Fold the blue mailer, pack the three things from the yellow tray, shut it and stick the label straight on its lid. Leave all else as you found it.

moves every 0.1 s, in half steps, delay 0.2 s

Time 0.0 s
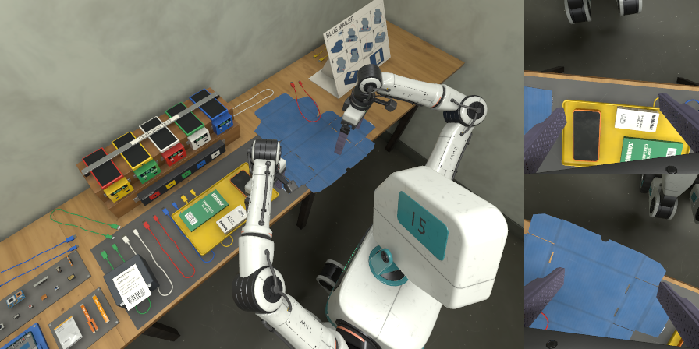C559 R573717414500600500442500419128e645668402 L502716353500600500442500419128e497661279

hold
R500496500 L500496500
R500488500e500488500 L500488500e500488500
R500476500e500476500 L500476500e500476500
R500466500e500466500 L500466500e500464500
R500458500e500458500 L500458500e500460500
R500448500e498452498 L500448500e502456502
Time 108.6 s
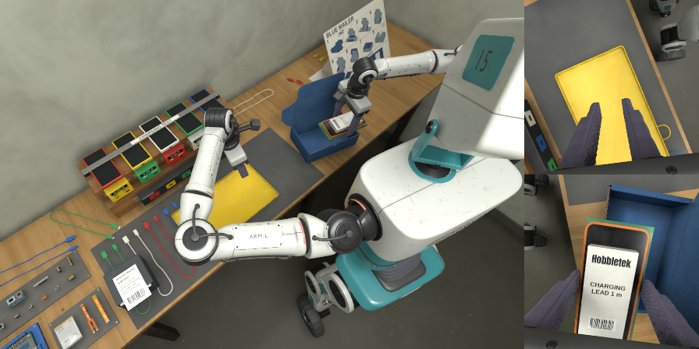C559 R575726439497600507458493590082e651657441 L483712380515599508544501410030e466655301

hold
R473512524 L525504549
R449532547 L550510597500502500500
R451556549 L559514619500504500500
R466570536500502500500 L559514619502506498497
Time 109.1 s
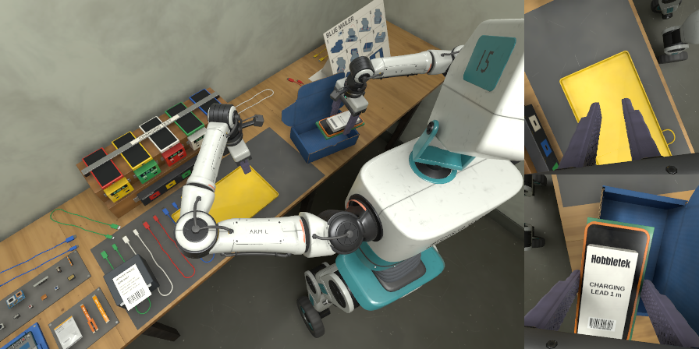C559 R569729444498600506458493591082e646659441 L488713390515599508543501410030e465651312

R483580521 L557512617506510496500e527482613
R493588512 L553516619512516493500
R496590506 L545522622519528487500
R498584502 L539524622527538482483
R500558500 L531526616533546480500
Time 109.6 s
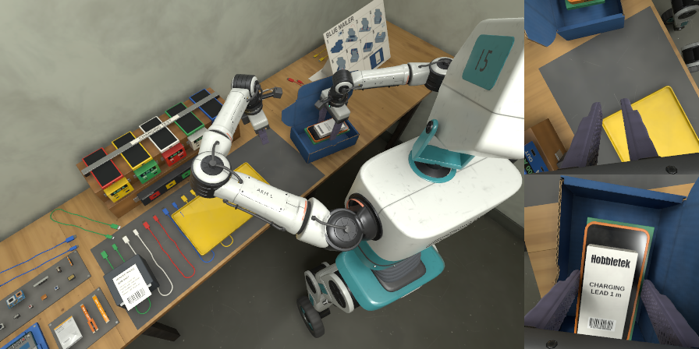C559 R564752450498600506459493591082e639671440 L503718423522597511530504405027e472649342

R502530500 L526526607537552478492
R500514500 L520526597537552478500
R500514500 L515524587535550478500
R500508500 L510516560525534484500
L504508526512514495500
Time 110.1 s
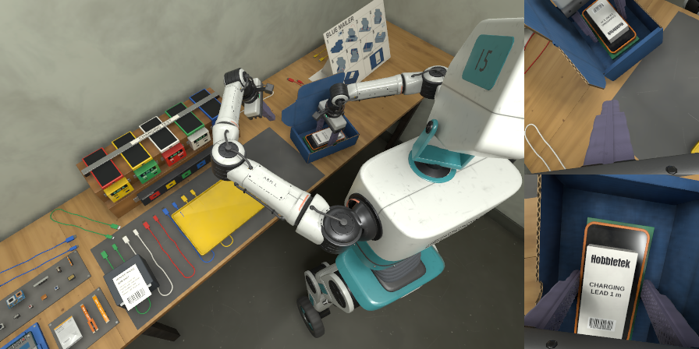C559 R564762450498600506459493591082e638676440 L510724450549584522488532406000e481665361

hold
hold
hold
hold
hold
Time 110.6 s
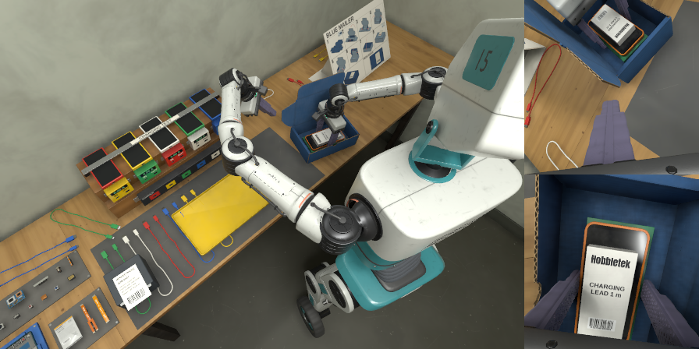C559 R564762450498600506459493591082e638676440 L510725454552582523483537408000e484667363

L500498500
hold
hold
R500504500500500500511
hold
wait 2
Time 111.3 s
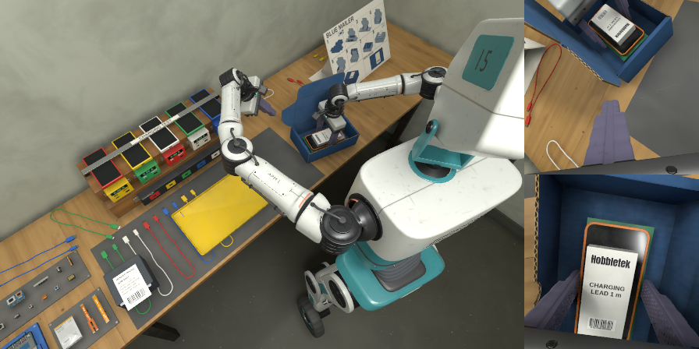C559 R564762450498600506459494591082e638676440 L510725454552582523483537408000e484667363

hold
hold
R500498500
R500468500
R500426500500500502496
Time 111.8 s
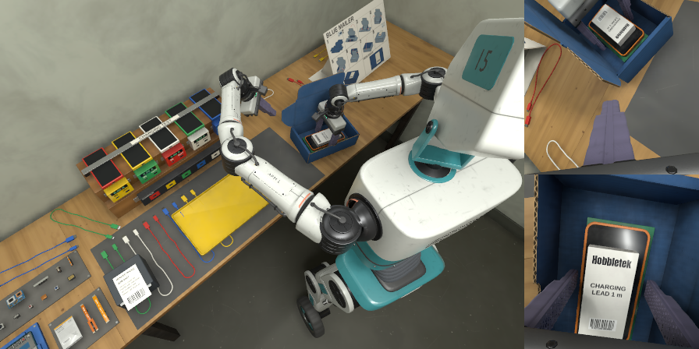C559 R564762450498600506459494591093e638677440 L510725454552582523483537408000e484667363

R504396500
R510390497498500502480
R532406504494500508500
R565430516489498517464e602476502
R588454527485498525500e634494490
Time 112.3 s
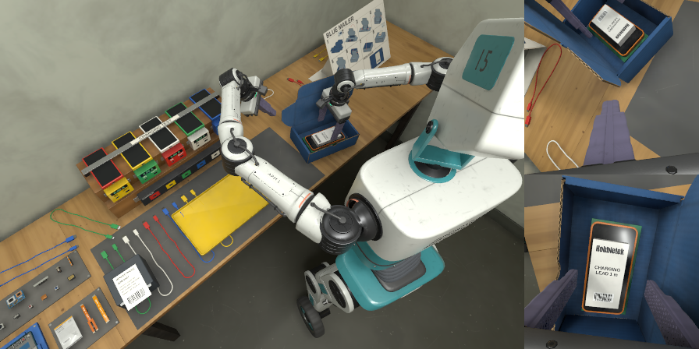C559 R566740450495600506459493591079e646665441 L510725454552582523483537408000e484667363

R596470532482498529482e641506478
R594478539482498527500
R589474547484498527483
R585476555483500525500
R578474568483500525482
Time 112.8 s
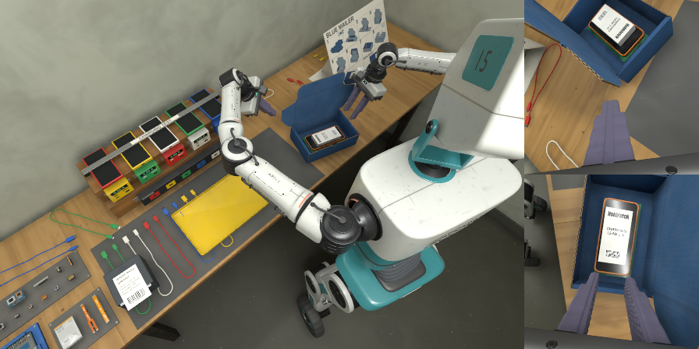C559 R589729459472595491459496591026e681667435 L510725454552582523483537408000e484667363

R561476581489490525500
R541480588500476526500
R505490582514460525500 L498500500
R468504568525446523500
R443514555535438520500
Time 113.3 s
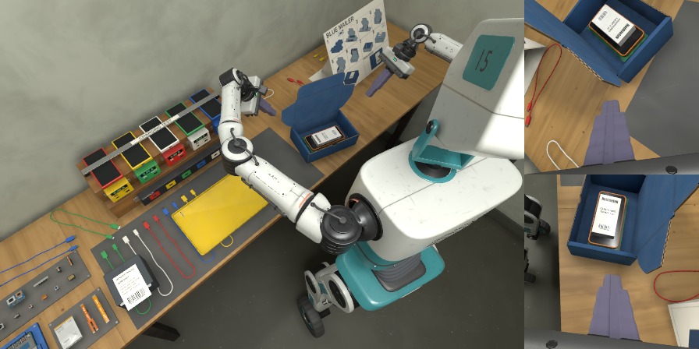C559 R606723479451584479449492586000e682670434 L510725454552582524483537408000e484667363

R437516548537438518500
R454512531529456512500
R477506513
hold
hold
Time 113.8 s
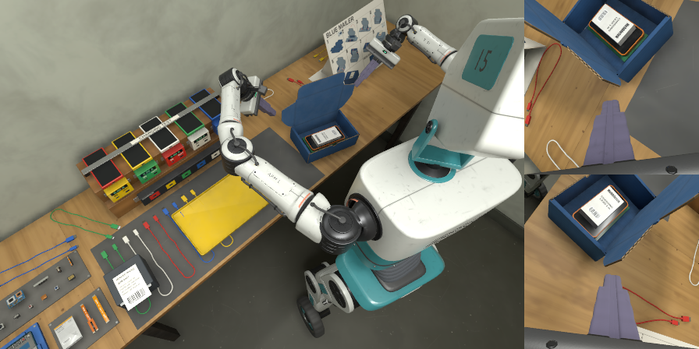C559 R594725491448582476421463549000e662672440 L510725454552582523483537408000e484667363

R495490482502498500500 L521492491
R494484460 L543484477
R505488442 L548488457500498500500e465482454
R516498435498502500500 L541500446500496498500
R510506439490512497500e561500478 L537506450492488494500
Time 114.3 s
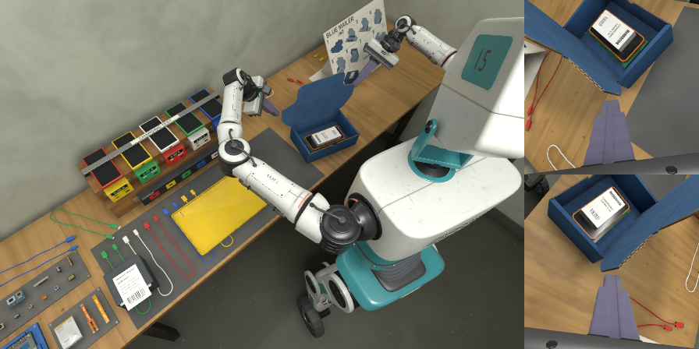C559 R593723486448582477420463547000e671672438 L516723450552582524484537408000e479665358

R503510448482522493500 L534508464483478491500
R495510452480528493500 L536510472481472489500
R493512454477532491500 L539512474479468489500
R485514455475536489500 L545514479475464489500
R475512455471542490500 L551512489473458488500
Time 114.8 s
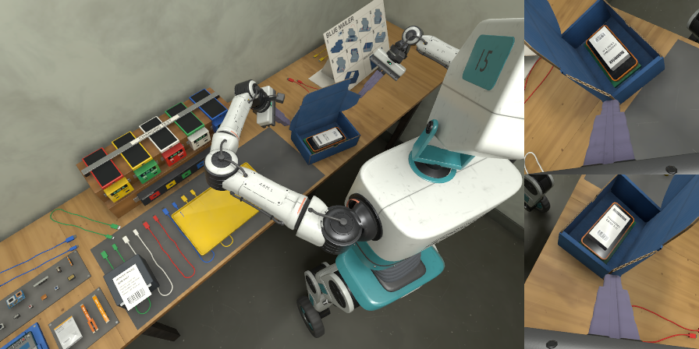C559 R596725472448582477429473565000e684673433 L525725439552582525503527404000e474663349

R464510462471544488500 L552510503471456486500
R467504476473542490511 L539502510475458487511
R506494506494526500500 L490494499496474496500
R552488537515510511532 L439488486518490505532e466488434
R552482559515502511500 L422482501518498503500
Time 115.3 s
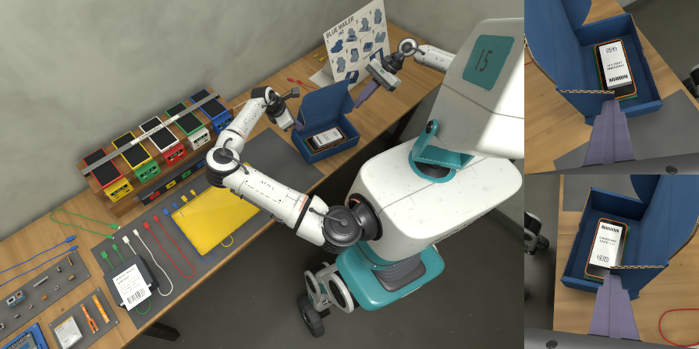C559 R589727463448582477456497590000e686672432 L536727438551582525540503408000e474661349

R522480573504498506528 L430480532506502498526
R489486581492498498500 L445488559492502494500
R470488574484500495500 L464490570485500491500
R475490548486500495500 L483490549488500493500
L495494520
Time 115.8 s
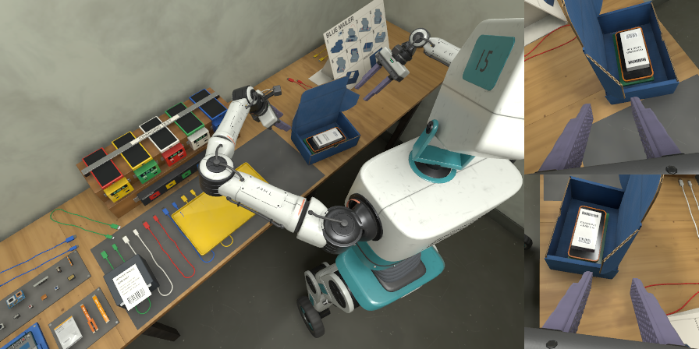C559 R595723481443580481458492590053e678672436 L518722445552580531541508409053e475662352

R498498502
hold
R498500500
R487502485500492502500 L518502497502508500500
R474502461502478504504e492498502 L548500491504520498504
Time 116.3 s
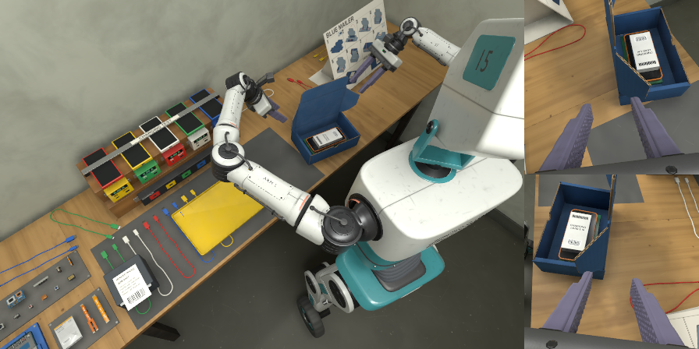C559 R593721485444580477458497591053e672671438 L517721449553580528542504409053e478663356

R467502452502472506500 L560500490504524498500
R467500456500476508500 L554502495506524496500
R466502460497476510500 L550502499508524492500
R466502464495476512489 L550502503507524488492
R468500472491480517500 L545500507507514482500
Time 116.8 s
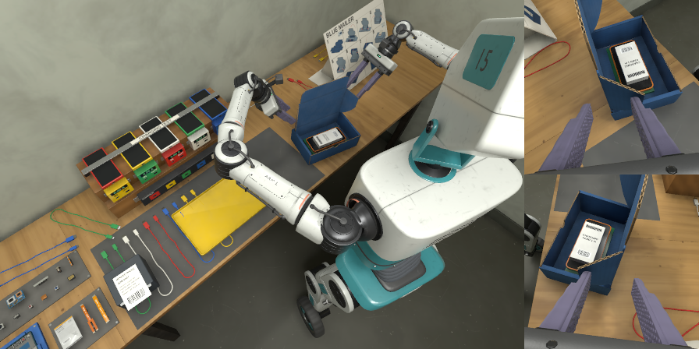C559 R586722475446577467442493581057e669673439 L529722448560577520524507403058e481665360

R475500481485484519476 L537500510505502476467
R480500493483484517500 L529502516506486470500
R484502499483482515500 L523506523510468465460
R488500499489488511500 L513506521508466471471
L505506516507474480500e480526467
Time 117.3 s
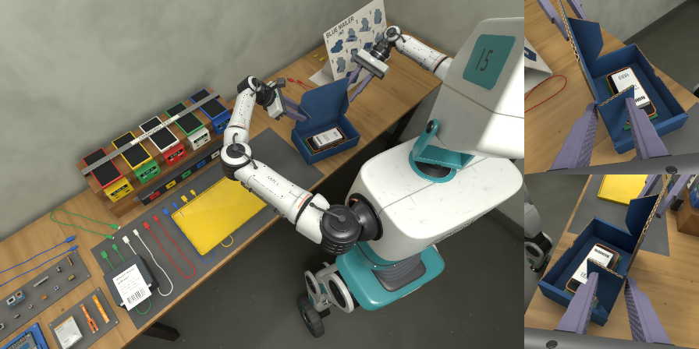C559 R580722470443564448429493570033e654677440 L538722451575561525525509404019e480676358

L501506512503484490500
R500502504500500500500 L500506506
R500502502
hold
hold
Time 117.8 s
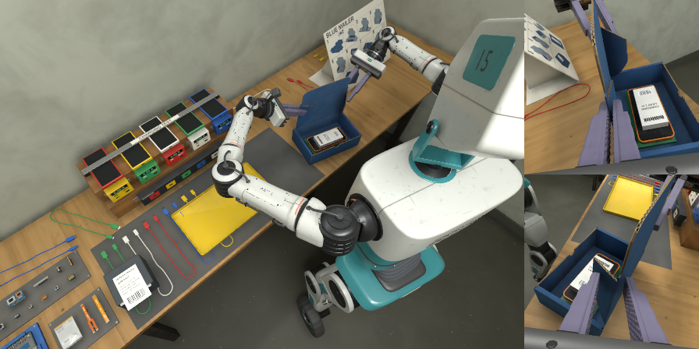C559 R578722469443560444426492567034e650678440 L539722454577550539541508409005e477679354

R506504496508500504500 L504508496508498504500
R511508485521500509500 L509512485521498509500
R517510479527500512500 L511514477527500512500
R519512477529500514500 L512516473529500514500
R518518473537500518500 L512522469537500520500
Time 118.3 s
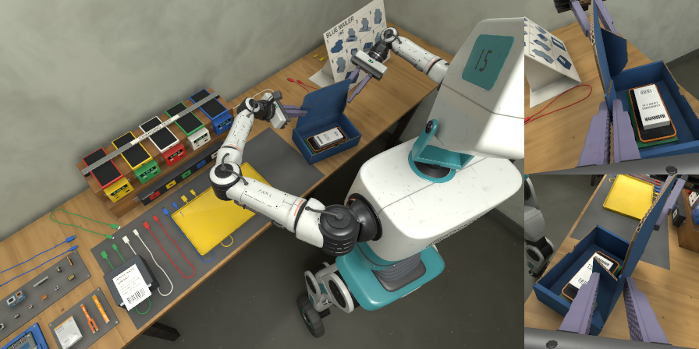C559 R580723467440563450427482566034e665679439 L540722452575549544540519411005e474680348

R520524467545500521500 L516528463545500523500
R520530465549498523500 L516534461548500525500
R518534467551498523500 L514538463550500525500
R514538469551498523500e587498439 L512542465550500525500
R512538473549498523500 L512544469547500523500
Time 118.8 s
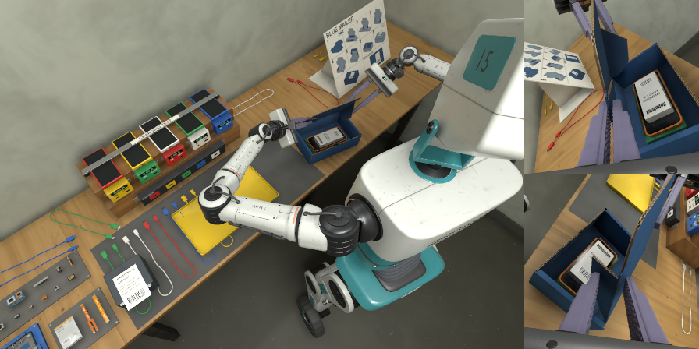C559 R584728459428565476434445551034e694682426 L545727443566540563533560427005e469686332

R509524481531498514500 L507532482529500514500
R504508494510500505500 L502516492508500506500
hold
hold
R498500500
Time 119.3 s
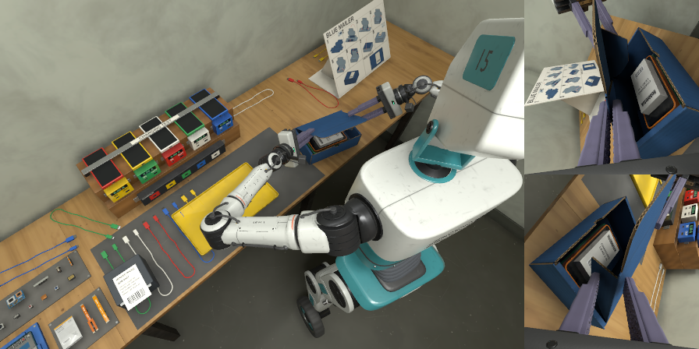C559 R587735454419559495443424531033e704682418 L547733437562529573522582448005e471696324

hold
R512500507488504499503
R539496524466512498500
R556486533452524495507
R547478523451534487500
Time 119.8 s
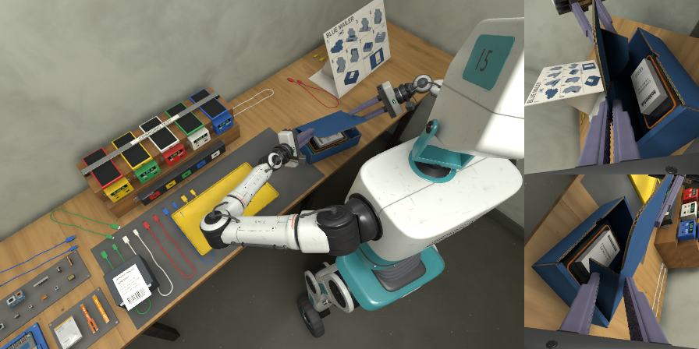C559 R591734457419559491444429542033e704682418 L547733437561529573522582448005e470695324

R531470510461540478505
R514466497468544472500
R506462492472546468505
R501460486474546465500
R497458484476546463505
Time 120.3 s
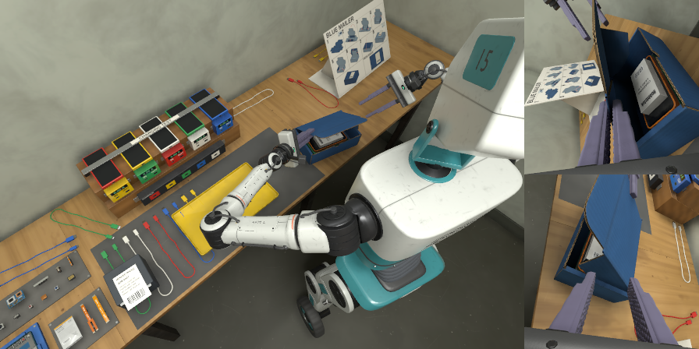C559 R598726459430572497457462582050e706675417 L547733437561529573522582448005e471696324

R493458482478548463500
R481458475482548467504
R458460464490546469500e425468560
R433466456503538476500e402466564
R413480453517524485500e397468556
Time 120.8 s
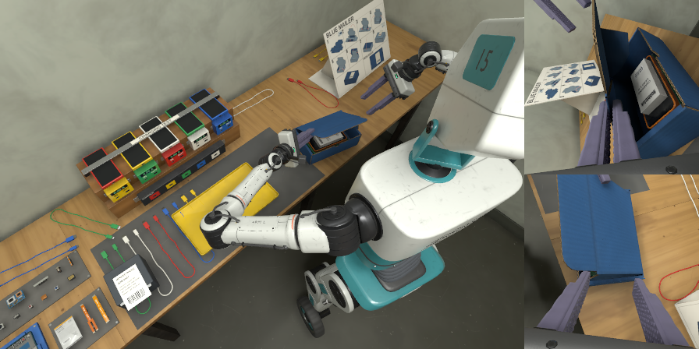C559 R594714452458590508489486598059e693668428 L547733437561529573522582448005e470696324

R403492454526512494500e391480548
R399496454528504500500e380482537
R395496454530500502500
R395498454532500500500
R419510455524500501500
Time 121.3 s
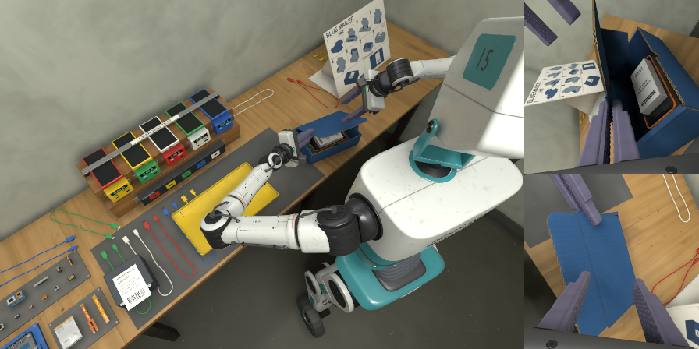C559 R568711439466588534499464593059e662662440 L547733437561529573522583448005e470696324

R467542458512500501500 L498504498500500500500
R504568468 L500504498502500502500
R511578479 L502506498506500502500
R506576494 L500504498506500500500
R498564508
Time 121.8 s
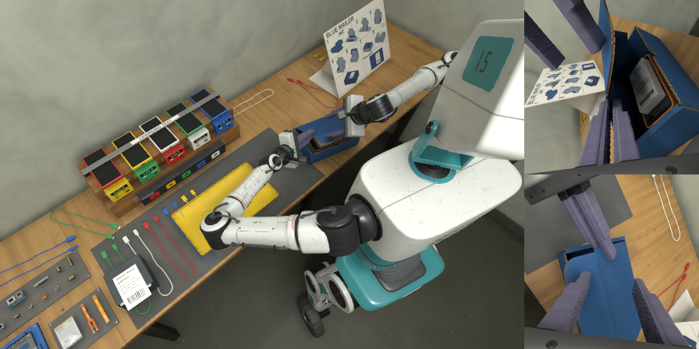C559 R559722429465583545500452588059e645666441 L547734437561529574520585451005e471697323

R491548525 L500498500500500498500
R486540537 L502500500502500498500
R486536539 L504504496508500502500
R493532524 L511512489516502505500
R502528508 L513518487525502509500
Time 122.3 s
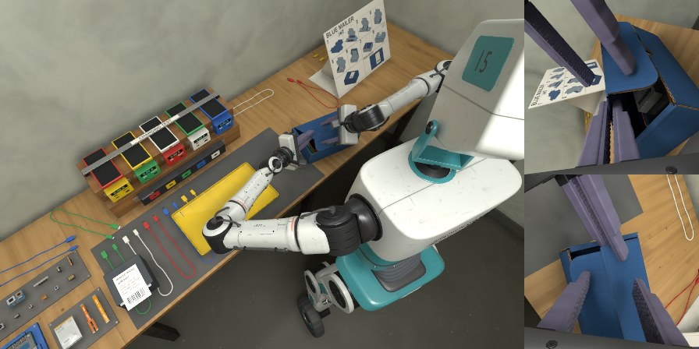C559 R556733435465583543499454589060e646672441 L547735437560526576518588455005e472701321

R506522498 L515526485529504510500
R506516496 L511526485525504511500
R502506500 L507520488514502505500
hold
L508508492500502500500
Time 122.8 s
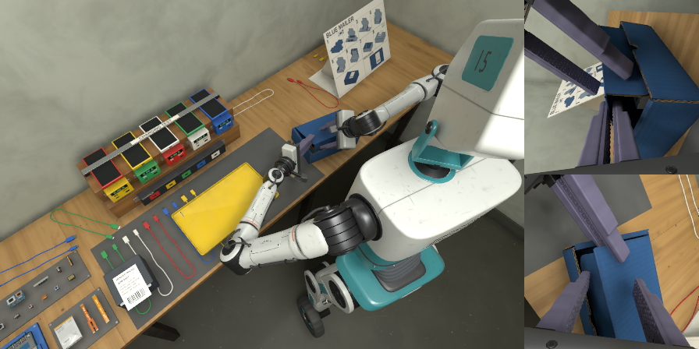C559 R557739433466584543498454589060e646675441 L548739435558515580510596474005e484719311

hold
hold
R515496487486502503510e524492501 L508502492498504498511
R528498470474502502500 L506500494496504498500
R525502475478500501500
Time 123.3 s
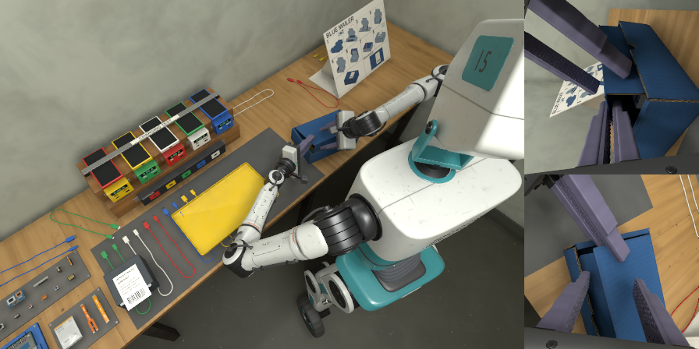C559 R558739432466585540499457590059e647675441 L548740435558515580510596474005e484719311

R509502489 L500498496
R502502498 L485494477
L469488456
L461488446
L461490448
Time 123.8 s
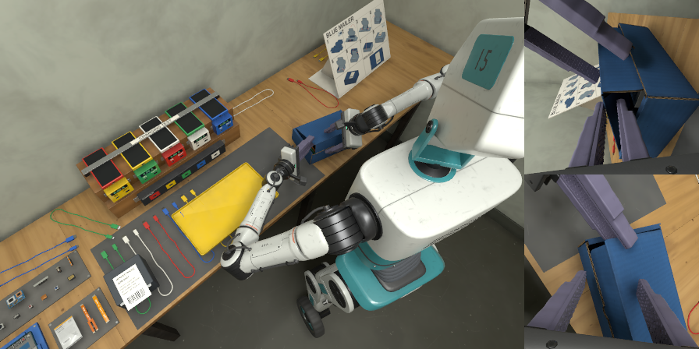C559 R561739429465588532499465594070e652675441 L545738430559516579510596473016e482717305

L461490448e510494435
L465490452e516498439
L478494471e512500463
L493498490
hold
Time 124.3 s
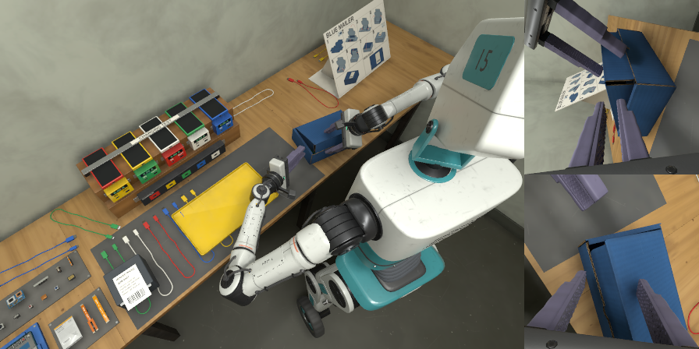C559 R561739429465588532499465594070e652674441 L536736417559516579510596473016e484714290

L500500502
hold
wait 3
L500502500
hold
hold
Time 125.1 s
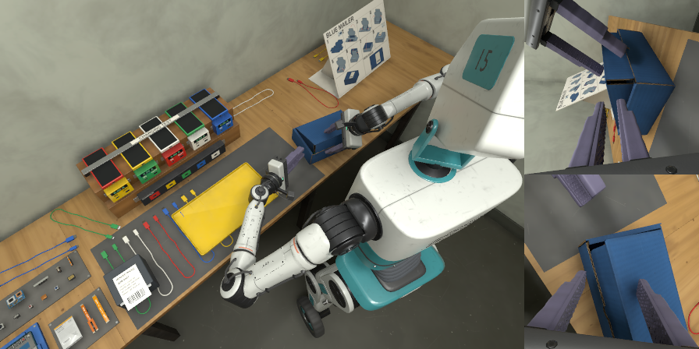C559 R561739429465588532499465594070e652675441 L536736417559516579510596473016e484715290

hold
R502512496494500498500 L455492491496504502500
R504522492488500499500 L409484479494508504503
R504528492486500501500 L388480475494508504500e483470485
R502528492486500501500 L390480474494508504505e488480493
R502532494486500499500 L390482476494510504500e482476503
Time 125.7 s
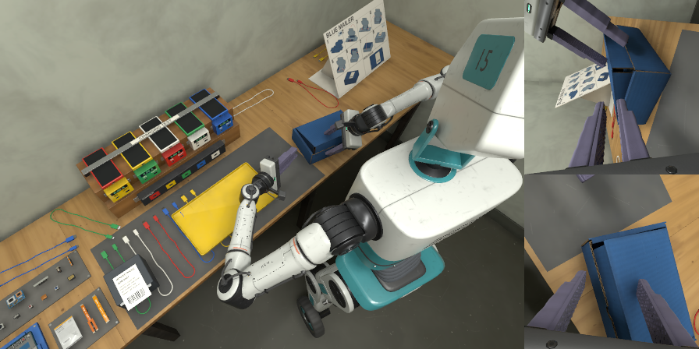C559 R562742428466590527499471596070e654677440 L523734414561520577507595470016e481709288

R502534496490500499500 L390482476496510506507
R502524498494500500500 L390480476496510506500
L390480474494510504500
L390482476494508504500
L390482476494508506503
